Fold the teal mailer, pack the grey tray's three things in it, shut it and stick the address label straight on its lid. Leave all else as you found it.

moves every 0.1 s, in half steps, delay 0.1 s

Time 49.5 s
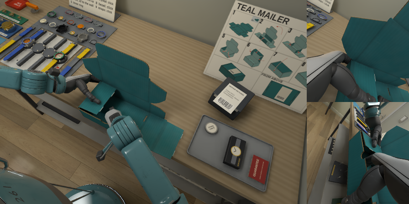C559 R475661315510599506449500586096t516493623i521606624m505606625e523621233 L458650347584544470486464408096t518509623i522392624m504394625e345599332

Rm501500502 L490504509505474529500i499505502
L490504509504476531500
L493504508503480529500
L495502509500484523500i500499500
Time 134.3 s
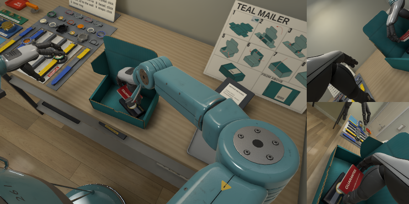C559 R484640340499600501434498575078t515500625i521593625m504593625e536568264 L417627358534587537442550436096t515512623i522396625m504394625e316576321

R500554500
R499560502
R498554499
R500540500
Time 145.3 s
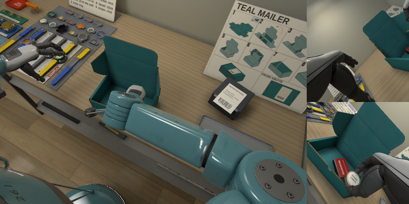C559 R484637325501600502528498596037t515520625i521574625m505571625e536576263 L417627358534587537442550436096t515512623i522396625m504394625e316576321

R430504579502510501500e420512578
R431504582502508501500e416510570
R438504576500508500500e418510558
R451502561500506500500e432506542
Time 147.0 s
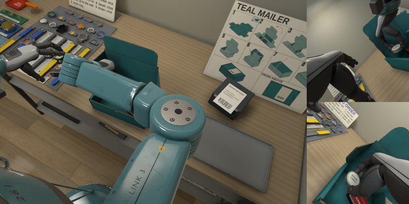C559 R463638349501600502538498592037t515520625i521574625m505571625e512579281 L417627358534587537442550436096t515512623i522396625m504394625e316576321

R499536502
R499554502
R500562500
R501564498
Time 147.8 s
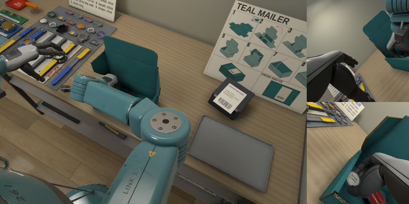C559 R463658349501600502538498592037t515520625i521574625m505571625e508589280 L417627358534587537442550436096t515512623i522396625m504394625e316576321

R500510500t502510498i500493499m500497499
Rt501504500i500498500m500499500
R500500500t500499500i500501500m500501500
Rt499499500i500501500m500502500
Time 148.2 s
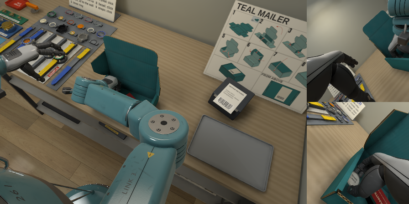C559 R463659349501600502538498592039t516520625i521575625m504572625e508590280 L417627358534587537442550436096t515512623i522396625m504394625e316576321

Rt499498500i500502500m500502500
Rt500498500i500502500m500503500
Rt500495500i500504500m500505500
Rt500497500i500503500
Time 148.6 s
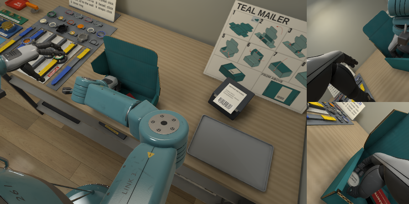C559 R463659349501600502538498592045t515517625i521578625m504575625e508590280 L417627358534587537442550436096t515512623i522396625m504394625e316576321

Ri500501500
Ri500499500
hold
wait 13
R500478500 L508492507503498499500
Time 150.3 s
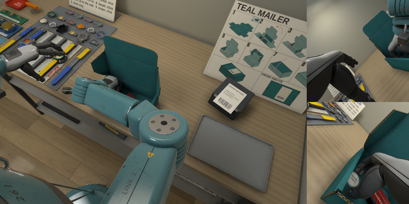C559 R463659349501600502538498592049t515515625i521579625m504578625e508590280 L417627358534587537442550436096t515512623i522396625m504394625e316576321

R500452500 L518482515506494496500e517506517
R502424501 L529472525508488494500e531512528
R504410495498500499500t500498500i500502500m500503500 L537464532511486493500e539518533
R521422478494492500500t500493500i500508500m500508500 L541460534513484492500
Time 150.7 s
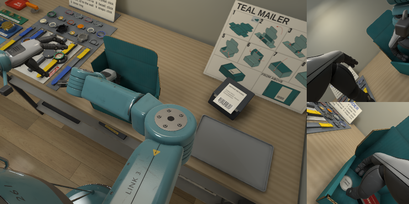C559 R464645349501600502538498592049t515514625i521579625m504579625e511583281 L422621363534583544448556435096t515512623i522396625m504394625e321579326

R540446457489484500500t500487500i500513500m500513500 L543458534513484492500
R561466441486478504500e580466454 L543460534513484492500
R569480431486474504500e587470439 L543460534513484492500
R573488426484472503500e584474430 L543460534513484492500
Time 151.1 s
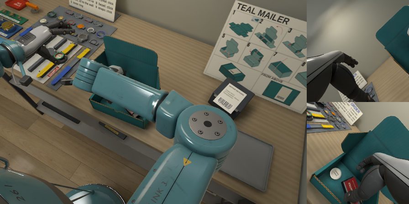C559 R475636337500600494524506597073t515502625i521591626m504591625e527575272 L431612371533576556460565435096t515512623i522396625m504394625e332583333

R573490426483472505500e578476423 L543460534513486492500
R567486435485472505500e567474424 L541460534514486490500
R560486445487470506500 L543462530513486492500
R548486466490468509500 L547468518511488493500
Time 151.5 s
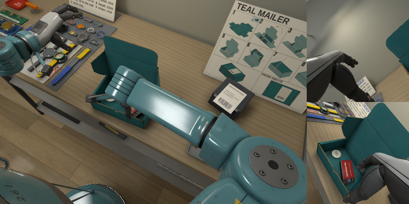C559 R488634324499599485506515599075t515501625i521592625m504591625e539571259 L439605377531569565469572438096t515512623i522396625m504394625e341586337

R538484483494466511500 L552476501506492496500
R530482492496466511500 L558486486503496499500e569510516
R530482493498466512500 L562490475e570508512
R529482495497466514500 L562494469e569508507
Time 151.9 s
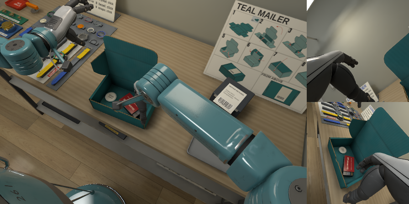C559 R496630319495598480477518596075t515501625i521592625m504591625e547568247 L452600376529566569474575439096t515512623i522396625m504394625e359589341

R529482495497464514500 L562494469e571510504
R528484493498464512500 L561494471e571508502
R530484493498464512500 L561494471e571508497
R530482493498464512500 L559500472e566508493
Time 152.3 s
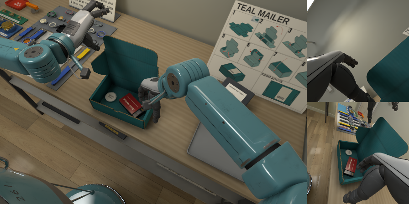C559 R502626318491597477452516586075t515501625i521592625m504591625e548568244 L465598370529566569474575439096t515512623i522396625m504394625e374591342

R528482493497466514500 L553508476e558510491
R527482495497466514500 L546524482e546514489
R527484495498464512500 L540536489e537518485
R527484495498464512500 L535542491e533518484
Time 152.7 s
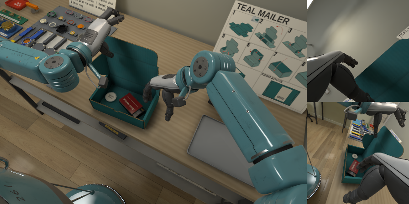C559 R508622317488595472430512571075t515501625i521592625m504591625e547570245 L476603366529566569474575439096t515512623i522396625m504394625e385594339

R527482495498466512500 L533542490
R523486495499472510500 L528534493
R516490497500480506500 L521524495
R507496498499490502500 L510514497
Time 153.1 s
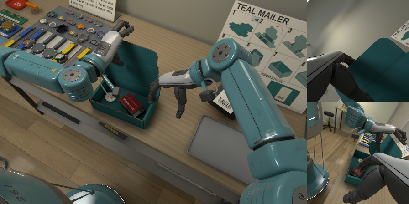C559 R513619316487594469417506555075t515501625i521592625m504591625e545571249 L482610364529566569474575439096t515512623i522396625m504394625e390597336

hold
L500500500
R501500498500500500500
hold
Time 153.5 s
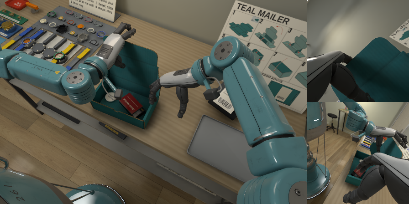C559 R513619315487594469416506554075t515501625i521592625m504591625e545571250 L482611364529566569474575439096t515512623i522396625m504394625e390598336

R500500500
R498500499 B501499501
R496500494 L497500497 B502497503
R493500489500502500500 L496500492500502500500 B504494506
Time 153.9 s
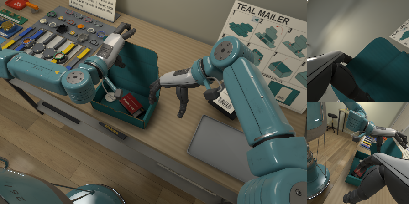C559 R513619315487594469416506553075t515501625i521592625m504591625e545571250 L482610364529566569474575439096t515512623i522396625m504394625e390598336

R490500486500504500500 L496502488500504500500 B506492508
R490502486500504500500 L495502490500504500500 B507491509
R490502486 L494500492 B506492508
R491500488499502502500 L496498492500502500500 B504494506
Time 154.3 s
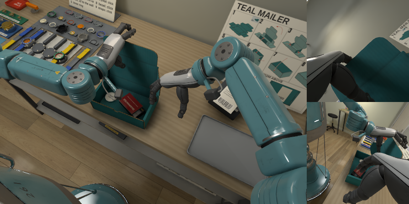C559 R513619315488594469415506553075t515501625i521592625m504591625e552571250 L482611364529566569475575439096t515512623i522396625m504394625e390598336

B502497504
R498498499500502500500 L499500497
hold
R500500500
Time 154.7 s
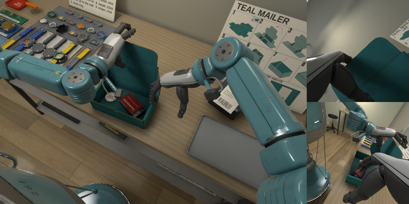C559 R513619316487594469416506553075t515501625i521592625m504591625e553571250 L482611364529566569475575439096t515512623i522396625m504394625e390598336

L500500500
hold
hold
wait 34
L501510503
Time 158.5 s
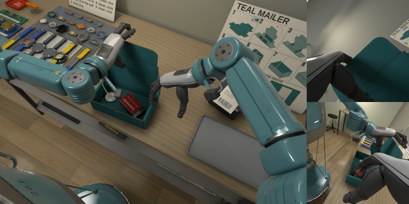C559 R513619315487594469416506553075t515501625i521592625m504591625e553571250 L482611364529566569475575439096t515512623i522396625m504394625e390598336

L503520503504500499500
L501522498515500495500
L498518489522500491500
L493520478527502488500
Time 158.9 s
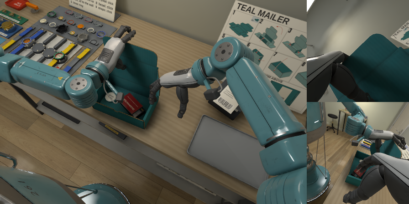C559 R513619315487594469416506553075t515501625i521592625m504591625e553571250 L482613364531558575478582447096t515512623i522394624m504394625e390601334

L490528475532500488500
L488544475532500488500e503530480
L489562477529500491500i499503501
L492576487524500493500i499506502
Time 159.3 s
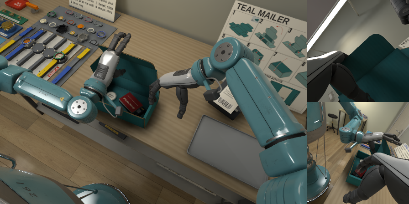C559 R513619315487594469416506553075t515501625i521592625m504591625e553571250 L480616359536540584486592463096t515512623i522390623m504394625e390605332

L496564492519500494500
L498548493514500496500
L499532497
hold
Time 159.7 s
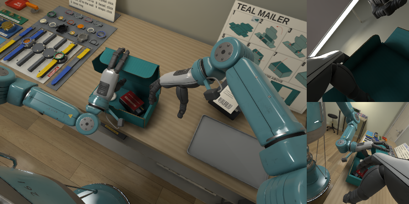C559 R513619315487594469416506553075t515501625i521592625m504591625e553571250 L479626357538527589490596475096t515512623i520395624m504394625e392612326

L499512502i501501500
L499510502
hold
hold
hold
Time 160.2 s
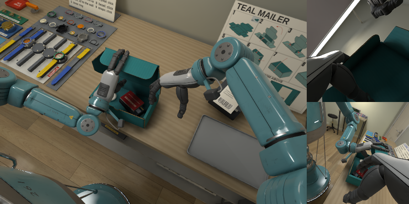C559 R513619315487594469416506553075t515501625i521592625m504591625e553571250 L479627357538527589490596475096t515512623i521393624m504394625e392612326

hold
L497502497i501503501
L491492490
L478466479i500503501e481486517
L462442470t500491502i500502501m500503500e468480525
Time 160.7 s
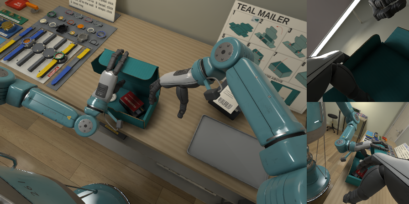C559 R513619315487594469416506553075t515501625i521592625m504591625e553571250 L477624354538528588489596474096t515512623i522398625m504394625e390611327

L439436481t500489502i499498500m500508500
L422442498m500512500e418488518
L412448516t500494500m500511500
R499500502i500499500m500499500 L412454522500502500500t500496500m500505500
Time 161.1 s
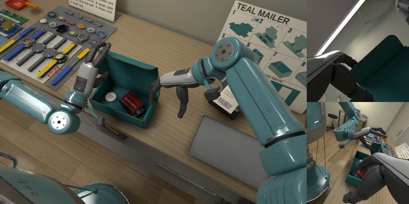C559 R513619315487594469416506553075t515501625i521592625m504591625e553571250 L461611353537528588489596474085t515501625i521397625m504405625e374607332

R502496507503500503500 L433466521497510503500t500496500m500505500
R502492511504500508500t500505500i500496500m500498500 L456476516494518506500i500501500m500502500
R504488514505500510500t500502500i500499500m500499500 L476486513490524511500t501486501i500509503m500506500
R502486518507500511500t500503500i500497500m500498500 L490492511489530513500t500499500i500502500m500501500
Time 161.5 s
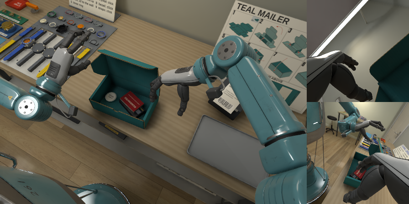C559 R513617318483594471415501553070t515504625i521589625m504590625e552572251 L451606356546535582481594471075t515495625i521401626m504409625e356598334

R502486520507502511500t500499500i500501500m500501500 L497496509487532514500i500505499m500501500e442442507
R502486518507502511500m500501500 L497496509487532514500i500506498e446440504
R502486518509500512500i500502500 L497496509487532514500t500489500i500503501m500504500e443442499
R502486520509500512500 L497496509485534514500t500501500i500497500m500499500e447444494
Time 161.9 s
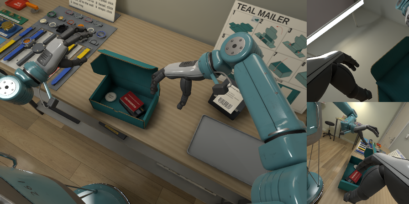C559 R513614322475594476416491554071t515503625i521590626m504591625e552573252 L451605358559547565464588469070t515494625i521408626m504411625e344586335

R502486520507500511500 L497494509485534514500t500502500i500499500m500499500
R504484518507500511500 L499494510487532514500i500504499
R504486518507500511500 L499496510487532514500
R502486518506500513500 L499496510485534514500
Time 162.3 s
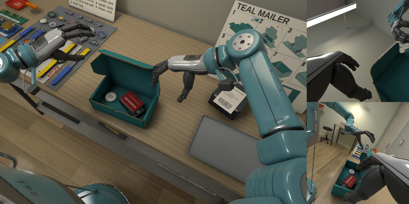C559 R514611325468593481417482553072t515503625i521590625m504591625e551574254 L451605359566558547450581470071t515495625i521409626m504410625e337578334

R502486520506502513500 L499494510487534514500
R502486520509502512500 L499494510487534514500
R502486520509500512500 L501496509487532514500
R502486518507500511500 L501496509487532514500
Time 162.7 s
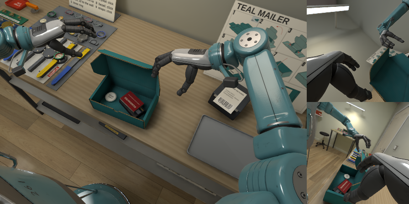C559 R514608330459590487420471552072t515503625i521590625m504591625e549575257 L451604360568570522434571477071t515496625i521410626m504410625e333572332

R504486518507500511500 L501496509487534514500
R502486520507500511500 L500498511484534516500
R502488520507500511500 L501498509484532516500
R502488520507502511500 L503496510487532514500
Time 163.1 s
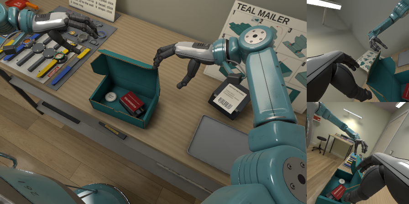C559 R514605335451587491423462550072t515503625i521590625m504591625e547576260 L451603362562578498422562488071t515496625i521410626m504410625e337572335

R500492519507502511500 L503498510487534514500
R495496521506500508500 L501496509487534514500
R487506525 L501496509487532514500
R481514525 L503498510487532514500
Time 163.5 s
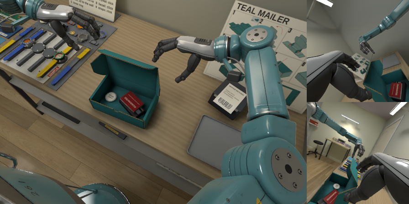C559 R512604339446584494425456549072t515503625i521590625m504591625e543577265 L450603363551583476415553502071t515496625i521410626m504410625e346571340

R478518526500500500500 L507500509487532514500
R478520526 L514506507487530514500
R476520526 L538518507490520509500
R477518524 L561532507496510505500
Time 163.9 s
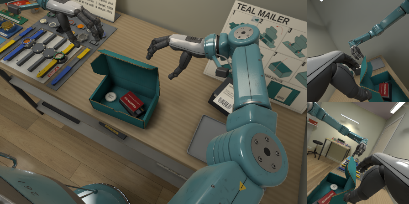C559 R508608345446584494425455549072t515503625i521590625m504591625e538578270 L454604364537584459412546515071t515496625i521410626m504410625e362571345

R482514521 L564536503499504504500
R488510515 L552530501
R493506508 L527518501
L508506501
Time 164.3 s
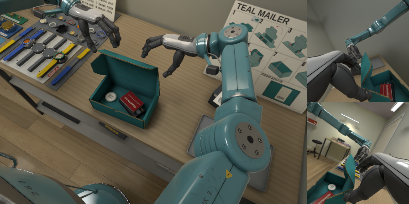C559 R505610348446584494425456549072t515503625i521590625m504591625e534579274 L465610365535584458412545517071t515496625i521410626m504410625e375574345

hold
L500500500
hold
R500504500 L500506500t500501500i500499500
R498514499 L501514498501502498500
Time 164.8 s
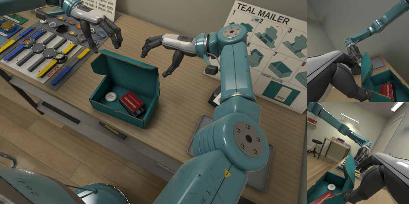C559 R505610348446584494425456549072t515503625i521590625m504591625e534579274 L465610365535584458412545516071t515496625i521410626m504410625e375574345

R496524499t500502500i500496500m500495500e499504496 L501524496501504498500t500497500i500503500m500505500
R495532496501502503500 L504530495501504498500t500498500
R493528495502506505500i500495500m500495500 L503528491499498496500t500498500m500505500
R490518492504512508500t500503500i500496500m500497500 L502518488498490493500t500498500i500504500
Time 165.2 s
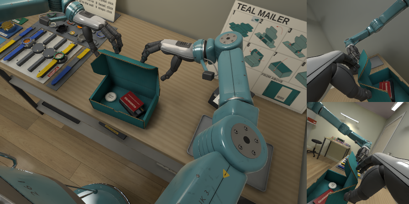C559 R503616348445583496427454550067t515505625i521587625m504586625e535582272 L465616363536583458413547517066t515495625i521412626m504415625e376578345

R491508490506516508500 L498508487497484490500
R491506488506516508500i500500499 L499504485497482490500t500502500i500499500
R491504490506516508500t500500499i500499500 L502504484497484490500t500495500i500502500m500502500
R488504487507514509500t500505500i500496500m500498500 L500506483498486489500
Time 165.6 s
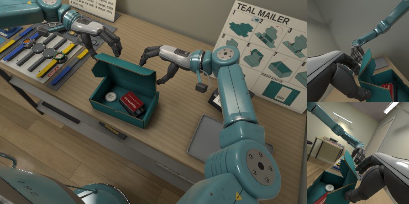C559 R501617346440580506436448556064t515506625i521585625m504584625e542587262 L466617361546580461415552506066t515495625i521414626m504416625e367581343

R486508478509504510500 L493510476500494487500i500503500m500503500
R485514469513492507500t501507500i500495500m500496499 L490512467505508487500t501494500i500503500m500503500
R483518464516482503500t501507500i500496500m500496499 L486518461509518486500t501494500i500503500m500503500
R482522460516476503500i500496500m500496500 L485522459509524486500t501494500i500503500m500503500
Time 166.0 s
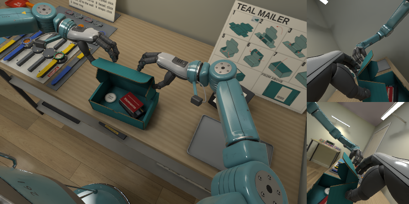C559 R499619340436576511437440549056t515510624i521581625m504581625e544592256 L464620355552576462420560511058t514491625i521417626m504419625e361586341

R482528460515472501500t500502500i500498500m500499500 L485528459510526489500t501494500i500504500m500503500
R481532464513472498500t500499500i500501500m500503501 L488530462510528491500t501494500m500503500
R485530469510474495500i500501500m500503500e492504512 L490528469510526495500t500497500i500501500m500501500
R491524478505478491500t500499500i500502500m500503500 L491522478510522501500t500501500i500498500m500498500
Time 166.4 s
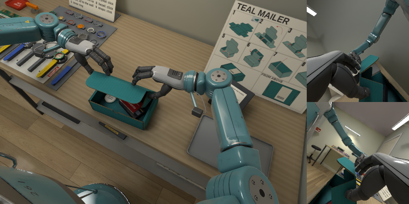C559 R495624333435576507430437533056t515509624i521581625m504581625e542595255 L461624348550576459427563527053t515489625i521419626m504422625e362589340

R496512488501484485500t500498500i500502500m500502500 L494512487512518508500t499502500i500497500m500497500
R500504494498490482500t499497500i500502500m500503500 L495504496510512514500t499503500i500496500m500496500
R504498499497494484500t499495500i500504500m500504500 L497498501510506514500t499503500i500497500m500496500
R504498499498496487500t500498500i500504500 L497498501509504512500t500503500i500497500m500496500
